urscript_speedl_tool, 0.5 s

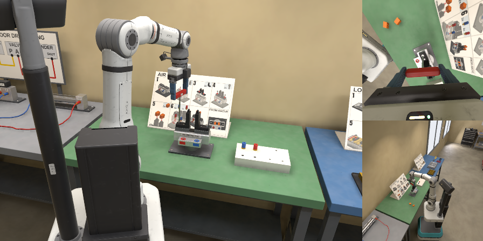R 0 413 1127, 1 100 -1, 53 0 85, 84. Base. Camera 678, 1 43 90, 100 -2 0

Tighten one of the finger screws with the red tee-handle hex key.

speedl(in_tool([0.001, 0.000, 0.016, 0.00, 0.01, 0.65]), a=5)
rq_move(83)
set_base([0.000, 0.000, 0.000])
